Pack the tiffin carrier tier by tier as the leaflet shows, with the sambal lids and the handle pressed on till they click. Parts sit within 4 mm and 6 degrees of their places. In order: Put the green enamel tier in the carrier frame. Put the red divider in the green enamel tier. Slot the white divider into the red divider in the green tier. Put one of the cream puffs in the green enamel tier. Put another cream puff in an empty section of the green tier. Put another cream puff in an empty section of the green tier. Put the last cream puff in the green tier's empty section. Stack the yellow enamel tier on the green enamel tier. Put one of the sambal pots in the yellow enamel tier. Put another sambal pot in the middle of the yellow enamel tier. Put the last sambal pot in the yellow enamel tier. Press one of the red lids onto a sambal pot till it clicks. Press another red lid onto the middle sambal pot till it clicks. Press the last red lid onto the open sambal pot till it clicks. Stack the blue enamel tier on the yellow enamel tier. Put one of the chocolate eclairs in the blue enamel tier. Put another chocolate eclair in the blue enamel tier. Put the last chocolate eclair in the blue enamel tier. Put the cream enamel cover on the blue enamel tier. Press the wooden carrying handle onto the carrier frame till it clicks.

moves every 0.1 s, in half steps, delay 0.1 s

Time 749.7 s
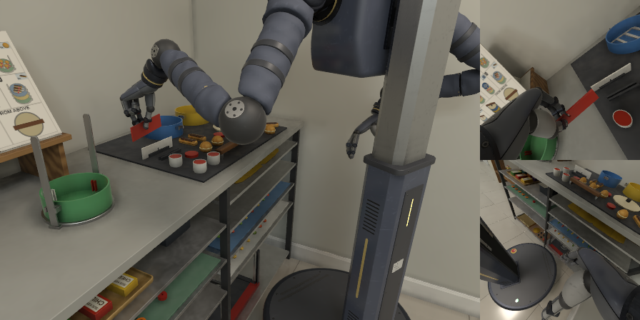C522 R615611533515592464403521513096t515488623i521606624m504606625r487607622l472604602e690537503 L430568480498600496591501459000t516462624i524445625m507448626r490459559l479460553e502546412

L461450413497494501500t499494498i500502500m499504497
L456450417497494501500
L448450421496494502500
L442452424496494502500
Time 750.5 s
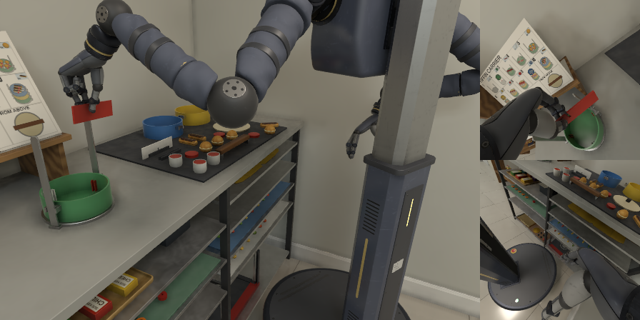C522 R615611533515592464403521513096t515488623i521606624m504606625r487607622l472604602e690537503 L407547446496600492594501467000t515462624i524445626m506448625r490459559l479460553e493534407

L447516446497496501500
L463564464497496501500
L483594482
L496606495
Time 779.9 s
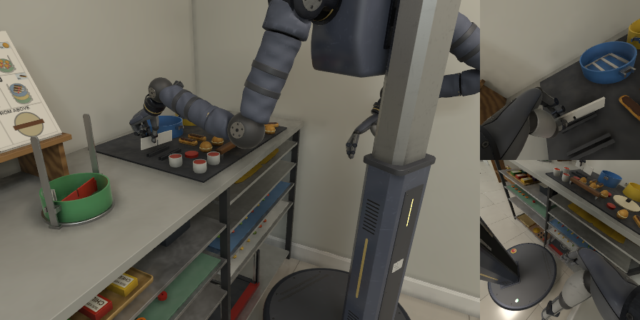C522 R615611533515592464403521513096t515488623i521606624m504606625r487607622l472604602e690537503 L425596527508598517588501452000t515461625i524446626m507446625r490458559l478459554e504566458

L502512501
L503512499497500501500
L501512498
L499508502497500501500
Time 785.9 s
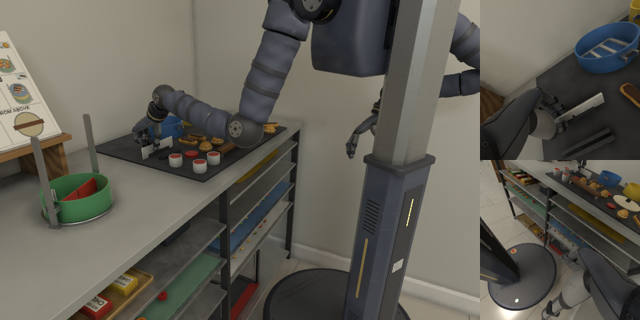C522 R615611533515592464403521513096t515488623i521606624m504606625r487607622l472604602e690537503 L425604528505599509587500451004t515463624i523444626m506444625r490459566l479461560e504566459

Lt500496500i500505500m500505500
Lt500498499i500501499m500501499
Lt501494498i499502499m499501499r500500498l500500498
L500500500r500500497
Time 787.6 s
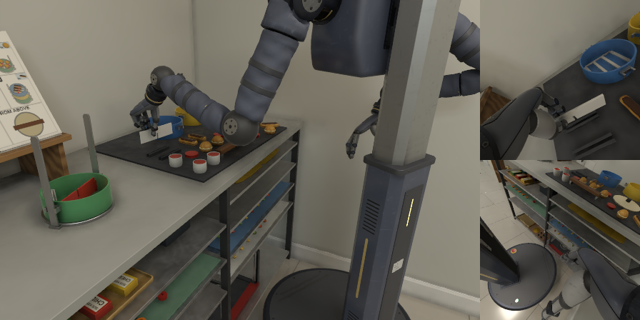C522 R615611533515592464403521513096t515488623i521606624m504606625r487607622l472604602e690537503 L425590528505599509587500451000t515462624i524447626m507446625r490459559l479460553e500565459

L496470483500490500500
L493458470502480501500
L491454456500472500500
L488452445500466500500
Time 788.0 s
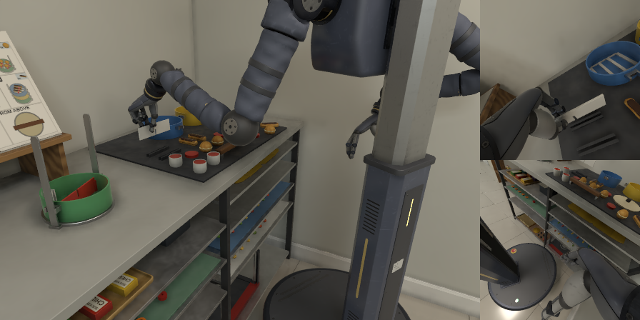C522 R615611533515592464403521513096t515488623i521606624m504606625r487607622l472604602e690537503 L424584523504599510592500460000t515462624i524447626m507446625r490459559l479460553e501565459

L486452441499464502500
L487456439499462502500
L485458438499460502500
L485458438499460502500
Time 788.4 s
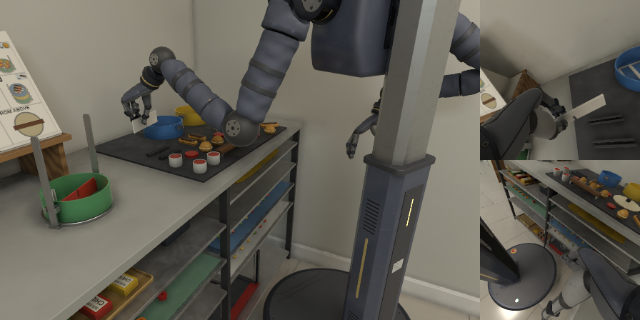C522 R615611533515592464403521513096t515488623i521606624m504606625r487607622l472604602e690537503 L421574510500599511599501487000t515462624i524447626m507446625r490459559l479460553e501565458

L486460441497462501500
L486460441497462501500
L484460440498460499500
L484462440500460500500
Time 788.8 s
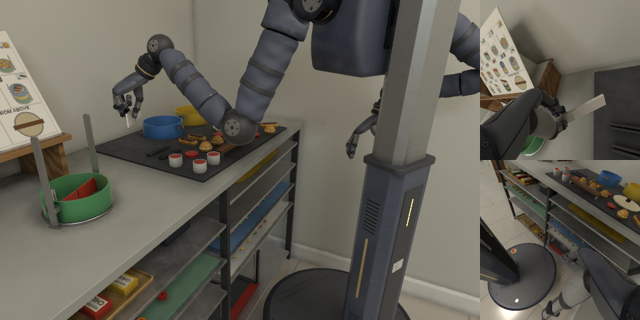C522 R615611533515592464403521513096t515488623i521606624m504606625r487607622l472604602e690537503 L418565497496599509599502516000t515462624i524447626m507446625r490459559l479460553e498564460

L487462439499462502500i498504498
L487462439497462501500
L486462441497462501500
L484462440497462501500
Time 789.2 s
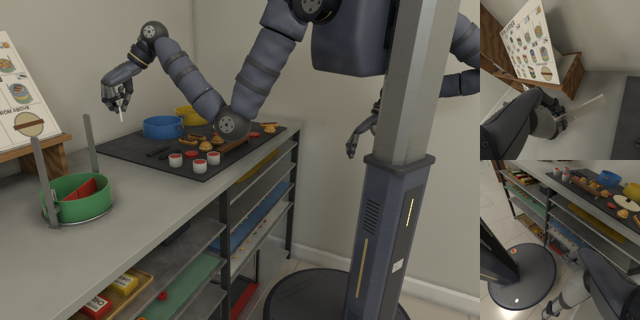C522 R615611533515592464403521513096t515488623i521606624m504606625r487607622l472604602e690537503 L415557484493600507590503543000t515462624i523447625m507446625r490459559l479460553e493562461

L484462440497462501500
L484462440498460499500
L486462441497460501500e467480514
L486466441497462501500e472484532
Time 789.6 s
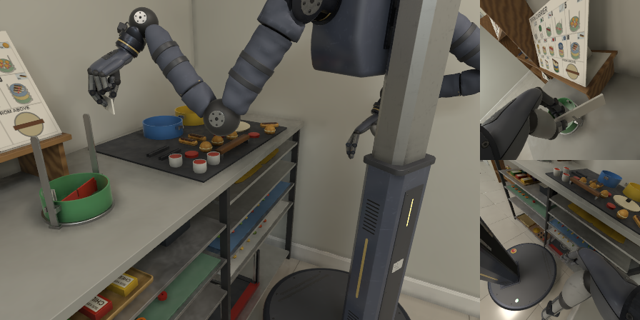C522 R615611533515592464403521513096t515488623i521606624m504606625r487607622l472604602e690537503 L411549471492600504574503567000t515462624i523447625m507446625r490459559l479460553e486557463

L486470441499462502500e476484544
L486478441497462501500e478482548
L486484441497460501500e480480546
L484496440498460499500e482480546
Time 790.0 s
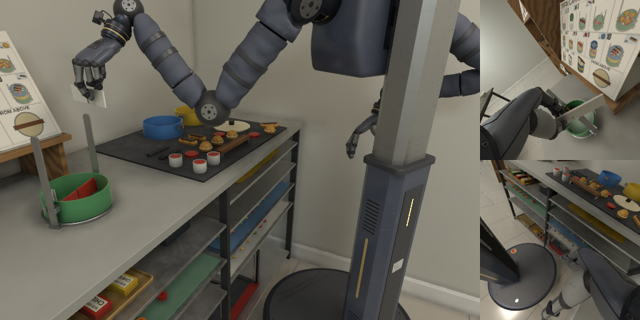C522 R615611533515592464403521513096t515488623i521606624m504606625r487607622l472604602e690537503 L408543457490600501552504585000t515462624i523447625m507446625r490459559l479460553e481553472

L484510440497462501500e487480546
L486536441497464501500e496488550
L487562446497466501500e505492551
L490590460498474499500e518506531
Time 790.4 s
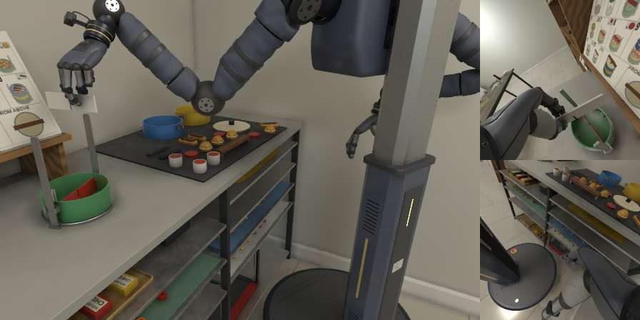C522 R615611533515592464403521513096t515488623i521606624m504606625r487607622l472604602e690537503 L405548444491600498526504596000t515462624i523447625m507446625r490459559l479460553e479550482

L494606477497482501500e530522505
L496612488
L500610496
L501600498
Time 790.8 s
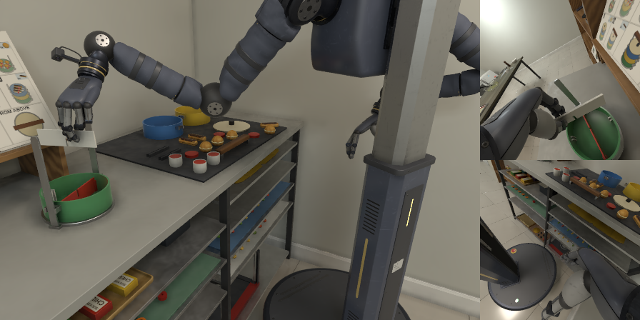C522 R615611533515592464403521513096t515488623i521606624m504606625r487607622l472604602e690537503 L404570439491600496515505599000t515462624i523447625m507446625r490459559l479460553e486555483

L502584501500500500500
L502560501
L500538500
L500518500
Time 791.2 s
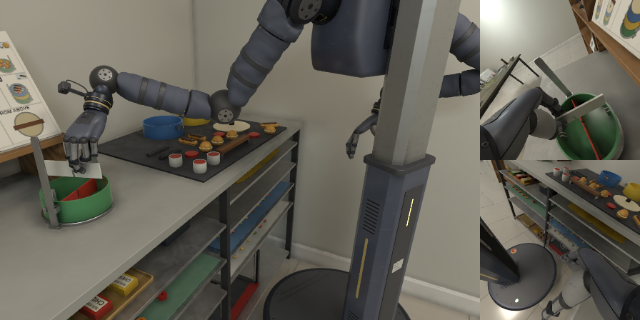C522 R615611533515592464403521513096t515488623i521606624m504606625r487607622l472604602e690537503 L404586440491600496515506599000t515462624i523447625m507446625r490459559l479460553e490558482

hold
hold
hold
Li500503499m499503498
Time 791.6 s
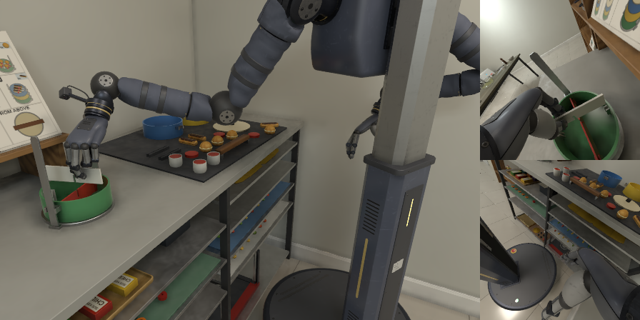C522 R615611533515592464403521513096t515488623i521606624m504606625r487607622l472604602e690537503 L404587440491600496515505599000t515462624i523447625m507446625r490459559l479460553e490558482

hold
L500500500
hold
hold
L500502500498500499500
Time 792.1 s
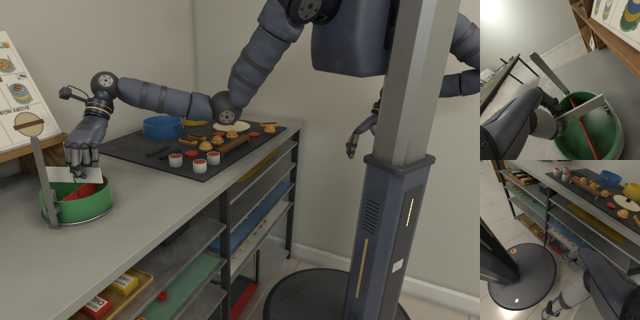C522 R615611533515592464403521513096t515488623i521606624m504606625r487607622l472604602e690537503 L404587440491600496515505599000t515462624i524447625m506446625r490459559l479460553e490558482

L502506501
L502508501
L499508502
L496508502
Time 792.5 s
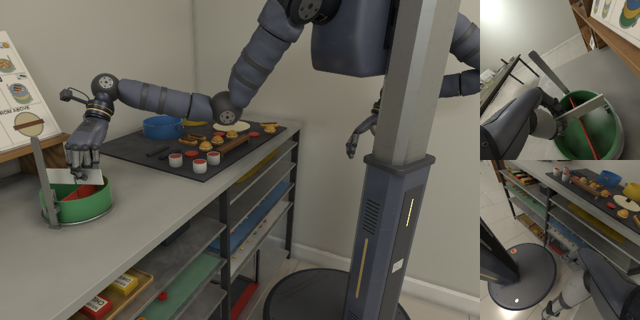C522 R615611533515592464403521513096t515488623i521606624m504606625r487607622l472604602e690537503 L404589440492600495515506599000t515462624i524447625m506446625r490459559l479460553e491558482

L493506503
L496508502501502498500
L500512500
L503514499504500498500
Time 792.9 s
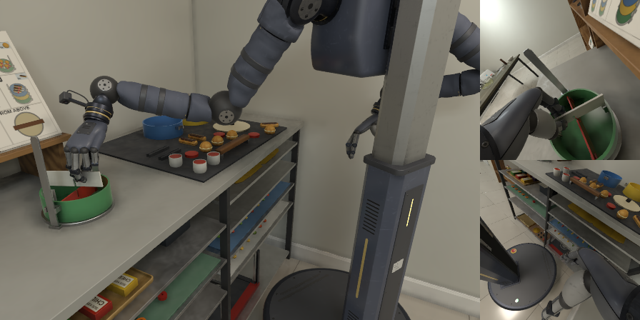C522 R615611533515592464403521513096t515488623i521606624m504606625r487607622l472604602e690537503 L403590440493600496516506599000t515462624i524447625m506446625r490459559l479460553e490558481

L503512499507498497500
L499508497
L498506496504500498500
L499504494
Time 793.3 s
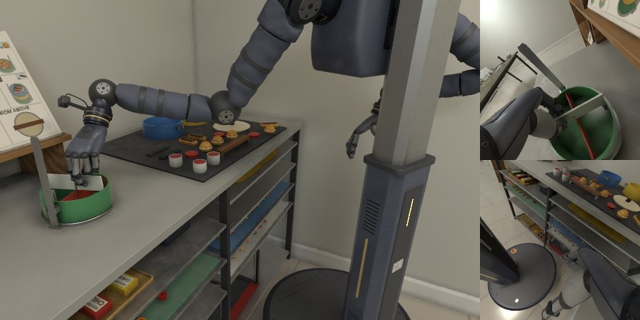C522 R615611533515592464403521513096t515488623i521606624m504606625r487607622l472604602e690537503 L404593440494600499515502599000t515462624i524447625m506446625r490459559l479460553e489558481

L500502493
hold
L499500494
L499500494
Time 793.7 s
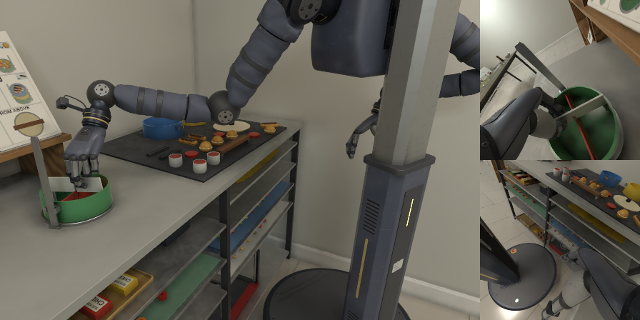C522 R615611533515592464403521513096t515488623i521606624m504606625r487607622l472604602e690537503 L404593439495600500515501599000t515462624i524447625m506446625r490459559l479460553e489558480

L499502494
L501504498503500502500
L502506501
L503508502503500502500
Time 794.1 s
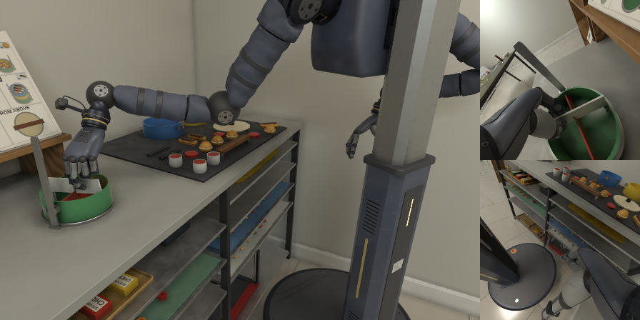C522 R615611533515592464403521513096t515488623i521606624m504606625r487607622l472604602e690537503 L403594438494600501516500599000t515462624i524447625m506446625r490459559l479460553e489558480

L502508504502502504500
L502506504
L501504503502498501500
L501502503500494500500t500495499i499504499m500503500
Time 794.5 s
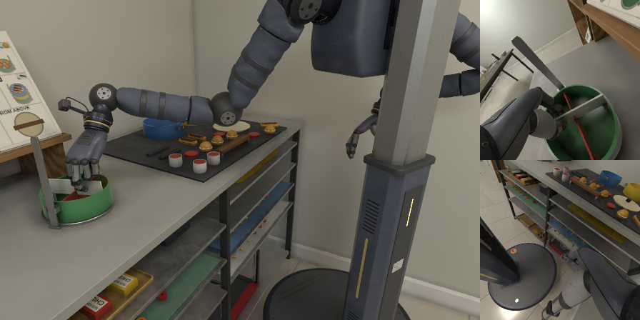C522 R615611533515592464403521513096t515488623i521606624m504606625r487607622l472604602e690537503 L404596439492600503516499599000t515462624i524447625m506446625r490459559l479460553e490559480

L501500506500494500500
L501500506500494500500
L501500506
L502500504499498502500
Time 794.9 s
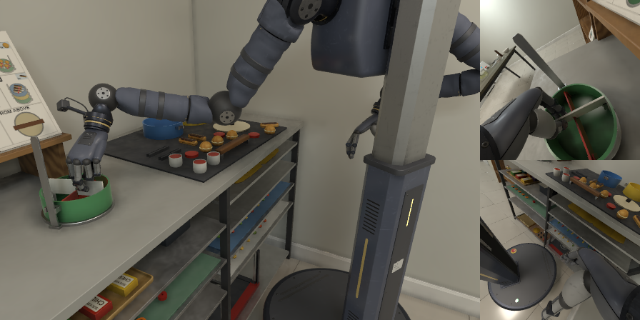C522 R615611533515592464403521513096t515488623i521606624m504606625r487607622l472604602e690537503 L404596440492600502512499599001t514463625i524447626m506446626r490459559l479460553e490558481

L502502501501500503500
L501502498502504504500
L500502496501506506500
L502504494500506507500
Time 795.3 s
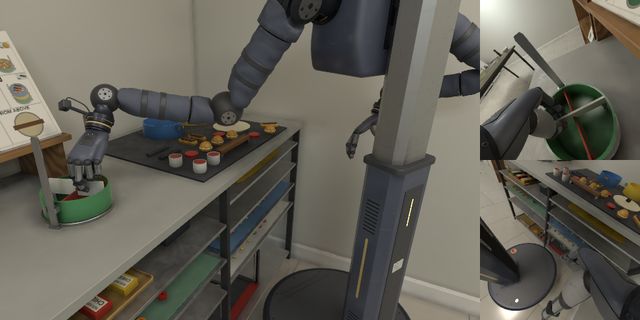C522 R615611533515592464403521513096t515488623i521606624m504606625r487607622l472604602e690537503 L404596440490599503513499599001t514463625i524447626m506446626r490459559l479460553e491559481

L502504497502504508500
hold
L501500498
hold
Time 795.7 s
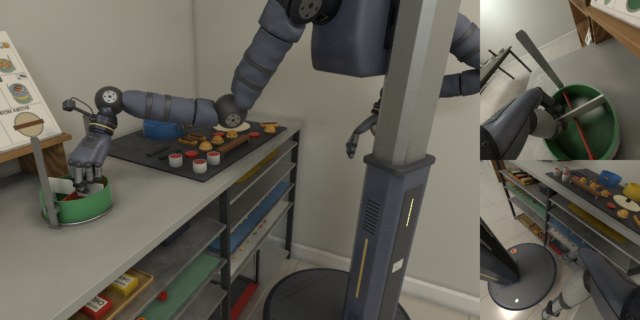C522 R615611533515592464403521513096t515488623i521606624m504606625r487607622l472604602e690537503 L404597439485599504516499599001t514463625i524447626m506447626r490459559l479460553e494560481

hold
hold
L502498501499500494500
L502496504498500489500
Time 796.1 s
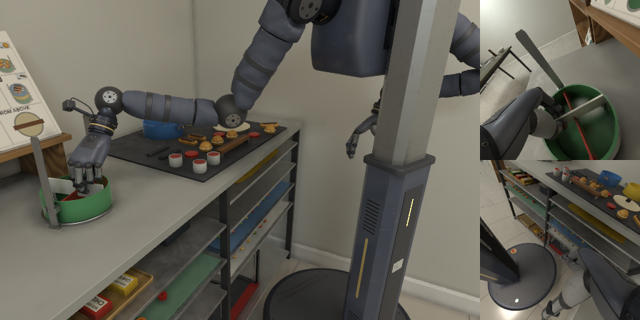C522 R615611533515592464403521513096t515488623i521606624m504606625r487607622l472604602e690537503 L404597439487599503516499599001t515463625i524447626m506447626r490459559l479460553e493560481

L503496507
L503498507
hold
hold
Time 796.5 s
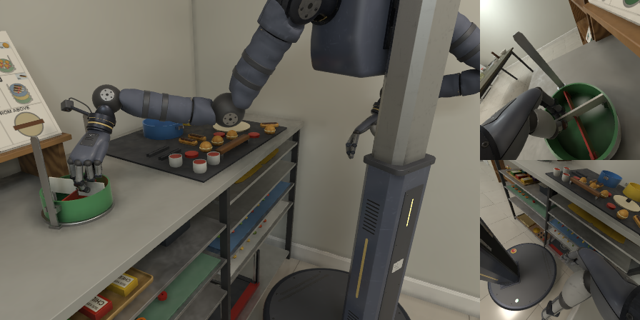C522 R615611533515592464403521513096t515488623i521606624m504606625r487607622l472604602e690537503 L405596440490599503515499599001t515462625i524447626m506446626r490459559l479460553e492559481

L501500498
L502500494
L500500493
L500500493
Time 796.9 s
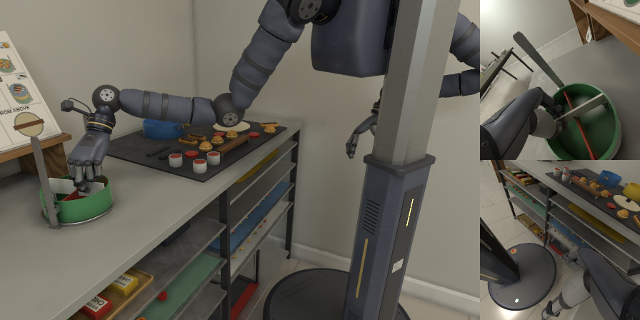C522 R615611533515592464403521513096t515488623i521606624m504606625r487607622l472604602e690537503 L405596439490599503516499599001t515462625i524447626m506446626r490459559l479460553e492559481

L500502496
L502504501
L501504503
L501504503
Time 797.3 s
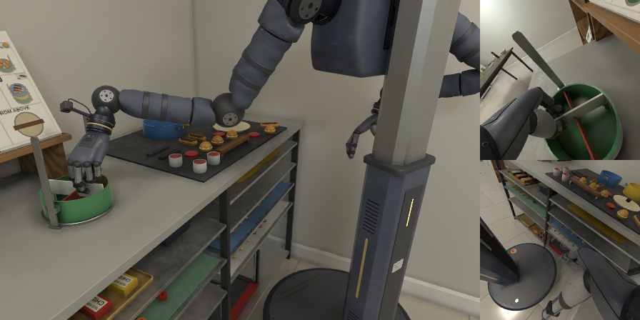C522 R615611533515592464403521513096t515488623i521606624m504606625r487607622l472604602e690537503 L404597439490599503516499599001t515462625i524447626m506447626r490459559l479460553e492559481

L499504502
L497502501
L497502501
L497500501
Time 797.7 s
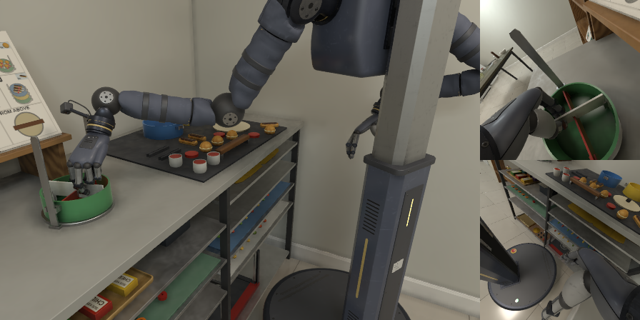C522 R615611533515592464403521513096t515488623i521606624m504606625r487607622l472604602e690537503 L404598439490599503515499599000t515462625i524447626m506447626r490459559l479460553e492559481

L498500503
L498500503
L498502506
L501502506
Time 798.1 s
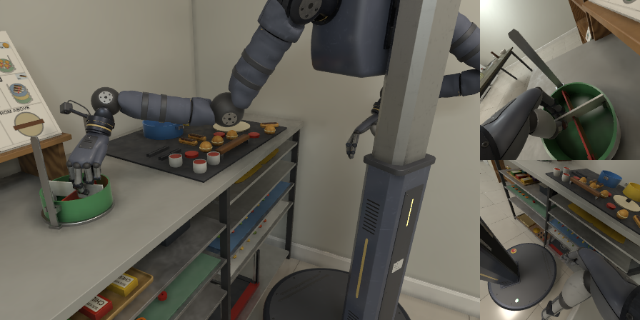C522 R615611533515592464403521513096t515488623i521606624m504606625r487607622l472604602e690537503 L404598440490599503515499599001t515462625i524447626m506446626r490459559l479460553e491559481

L502504501
L502508497
L500506496
hold
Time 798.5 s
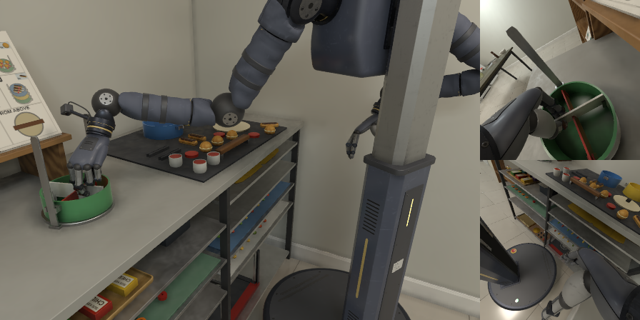C522 R615611533515592464403521513096t515488623i521606624m504606625r487607622l472604602e690537503 L404599440490599503515499599001t515462625i524447626m506446626r490459559l479460553e492559480

hold
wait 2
L501502498503500499500
L499504497506500499500
L499504497508500498500
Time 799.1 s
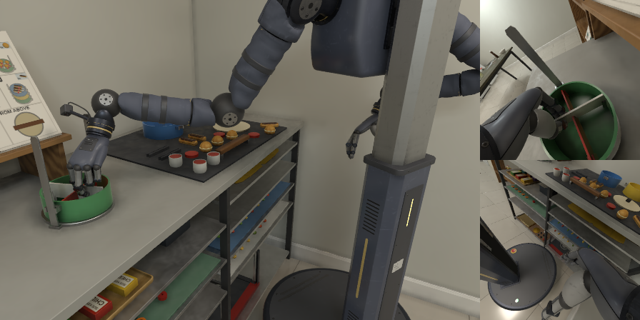C522 R615611533515592464403521513096t515488623i521606624m504606625r487607622l472604602e690537503 L404599439491599504516497599001t515462625i524447626m506446626r490459559l479460553e491559480

L499506497508500498500
L501506498508500498500
L501504498507500500500
L499504497507500500500
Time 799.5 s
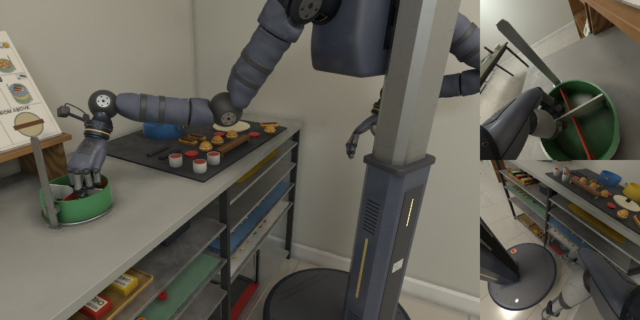C522 R615611533515592464403521513096t515488623i521606624m504606625r487607622l472604602e690537503 L404601439492599510515491598001t515462625i524447626m506446626r490459559l479460553e490559480

L499506497506500499500
L501506498
L500508500503500499500t501495498i499502499
L500506500t500498500i500501500m500501500
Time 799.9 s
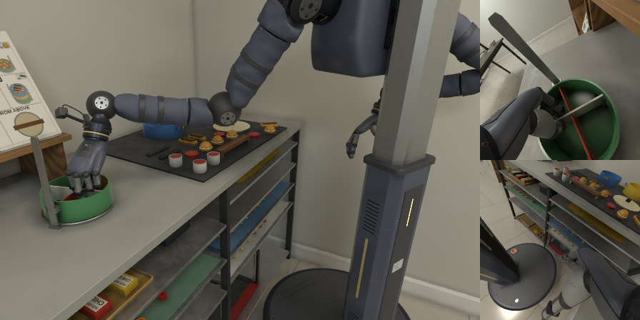C522 R615611533515592464403521513096t515488623i521606624m504606625r487607622l472604602e690537503 L404602439492599513515488598001t515463625i524447626m506447626r490459559l479460553e490558479

Lt500501500i500499500m500499500
Lt500502500i500498500m500498500
Lt500503500i500496500m500496500
Lt500504500i500495500m500495500
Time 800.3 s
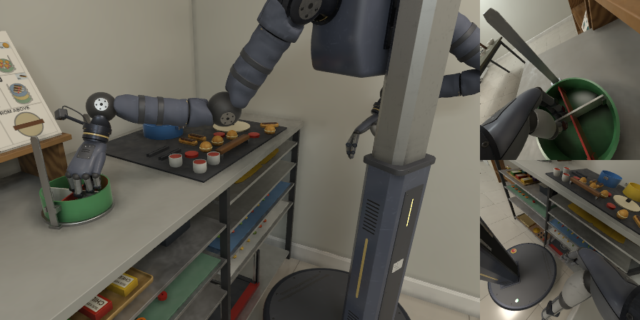C522 R615611533515592464403521513096t515488623i521606624m504606625r487607622l472604602e690537503 L404602439492599514515487598004t514465625i523446626m506445626r490459559l479460553e490558479

Lt500504500i500493500m500493500r500500502l500500502
Lt501502500r500502503
Lr500502503
Lr500501503l500500502
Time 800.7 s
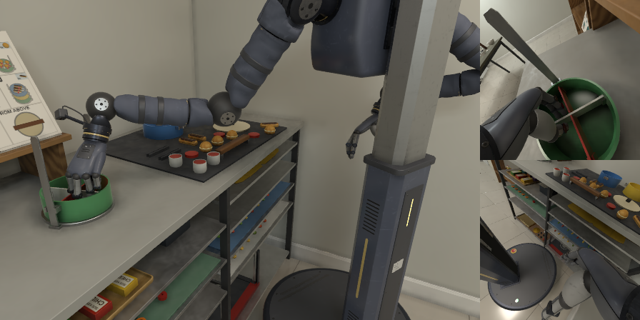C522 R615611533515592464403521513096t515488623i521606624m504606625r487607622l472604602e690537503 L404602439492599514515487598015t515469625i523439626m506438626r490460562l478460555e490558479

L500498500m500500499
L500486500r500500502l500500502
L500470500r500500502l500500502
L500456500
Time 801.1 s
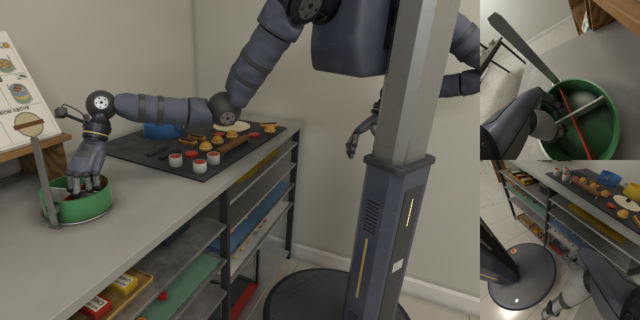C522 R615611533515592464403521513096t515488623i521606624m504606625r487607622l472604602e690537503 L404599439492599514515487598016t515469625i524438626m506438625r490461565l478460558e489558480

L500450500r500499501
L500456500l501501501
L500470500
L500486500
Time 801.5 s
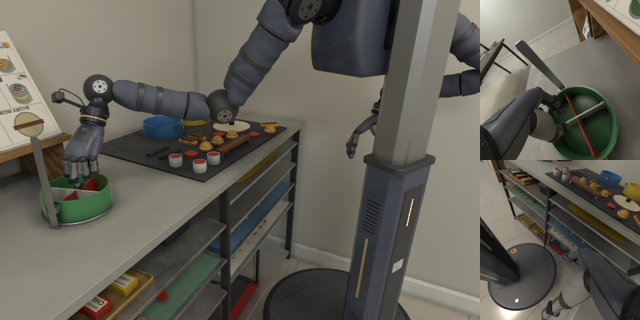C522 R615611533515592464403521513096t515488623i521606624m504606625r487607622l472604602e690537503 L404591439492599514515487598016t515469625i524438626m506438625r490460566l479461559e488557481

hold
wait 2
Lt500504501i500493502m500504498
Lt499517502i498479503m499515486
Lt500532500i495467500m499518468
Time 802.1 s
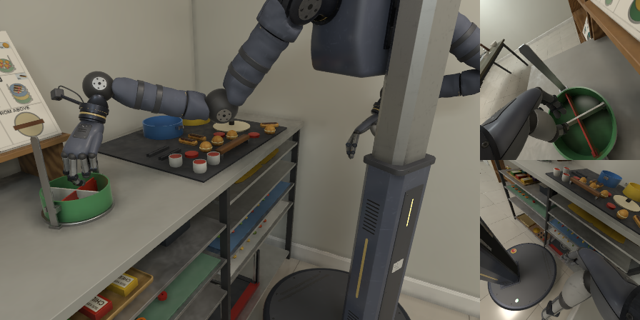C522 R615611533515592464403521513096t515488623i521606624m504606625r487607622l472604602e690537503 L404590439492599514515487598019t515471626i524433627m506441623r490460566l479461559e487557481

Lt500536497i495466496m500512463
Lt500527496i494478495m501504470
Lt500514497
Lm501501493
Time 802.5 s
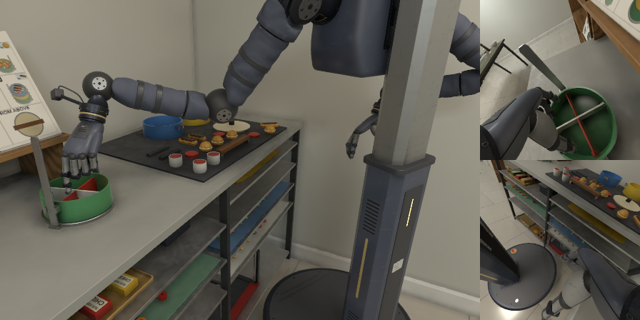C522 R615611533515592464403521513096t515488623i521606624m504606625r487607622l472604602e690537503 L404590439492599514515487598068t515509624i517396624m506457581r490460566l479461559e487557481

Li499499500m500499495
hold
hold
hold
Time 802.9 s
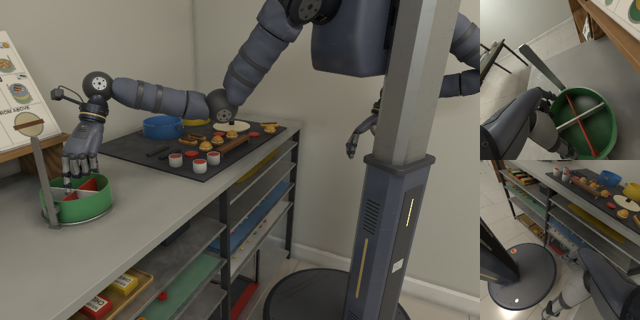C522 R615611533515592464403521513096t515488623i521606624m504606625r487607622l472604602e690537503 L404590439492599514515487598072t515512623i515394624m506456575r490460566l479461559e487557481

hold
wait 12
L507486512500506500500t500496501i500501500
L514474526498514499500t500485502i500509502
L526476545498526499500t500483501i500511501
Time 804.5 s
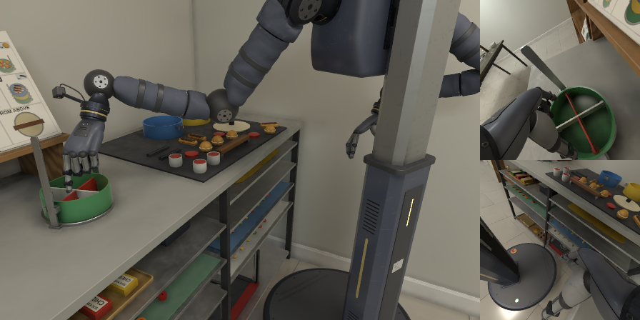C522 R615611533515592464403521513096t515488623i521606624m504606625r487607622l472604602e690537503 L405587442493599514520488597065t515507624i515398625m506456574r490460566l479461559e489557482

L536482562499536497500t500487501i500515501
L543490573499542497500t500490500i500512500e557526518
L543494578499544497500t500498500i500501500e561524513
L544498579498546496500t500493499i500503500m500500499r500500499l500500499
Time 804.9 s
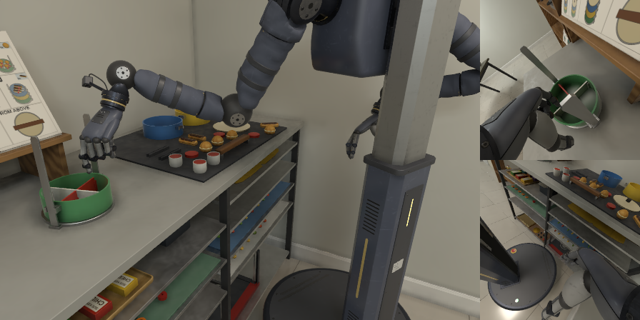C522 R615611533515592464403521513096t515488623i521606624m504606625r487607622l472604602e690537503 L414585456499599514547488587042t515491625i515413625m506456574r490460566l479461559e501562486

L544500579498546496500t500498500i500504500m500501500r500500501l500500501
L544502579498544496500l500500501
L544502579499544497500t500499500i500501500r500500501e553518491
L544502579499546497500t500494500i500504500m500500498r500500497l500500498e549522468
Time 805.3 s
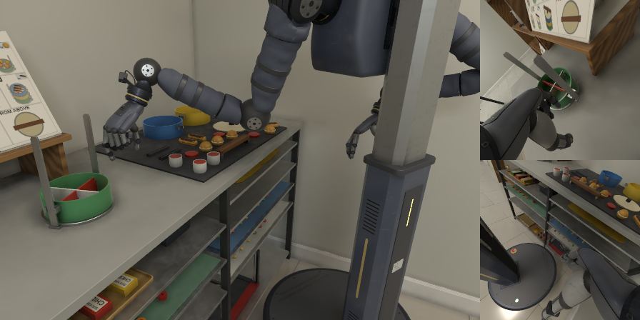C522 R615611533515592464403521513096t515488623i521606624m504606625r487607622l472604602e690537503 L422585471505599511570489570038t515489625i515416625m506457574r490460567l479461560e510565488

L545504577498546496500t500499500i500503500m500499500r500500499l500500499e541522451
L545504577498546496500t500502500i499501500e533518445
L545504577499544497500m500500501l500500501e522514433
L547502575498544499500i500499500e509510420
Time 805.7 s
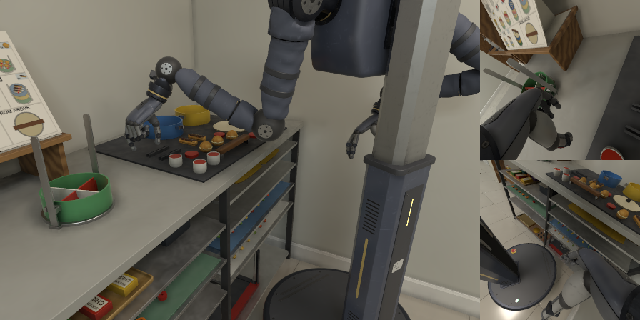C522 R615611533515592464403521513096t515488623i521606624m504606625r487607622l472604602e690537503 L434586490510599506591488539036t515488624i515418626m506456574r490460565l478461559e521570476

L549502575498546499500e495506416
L550504573498546499500e481500419
L551504571498546499500e469494423
L554504571498544499500e470490443
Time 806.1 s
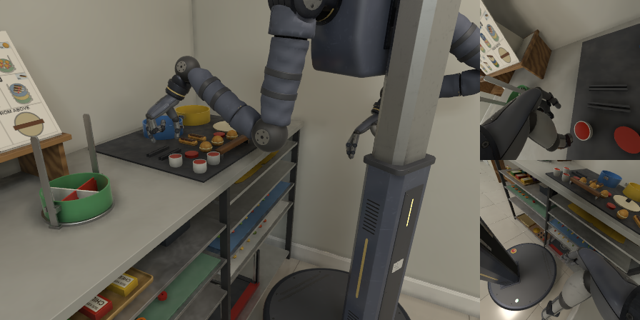C522 R615611533515592464403521513096t515488623i521606624m504606625r487607622l472604602e690537503 L445586506511599499599489507037t515489624i515418626m506456574r490460566l478461559e518570459

L557504570497544498500e483494475
L557502570498546499500e495498497
L557502570498546499500e498500503
L558502569497544501500
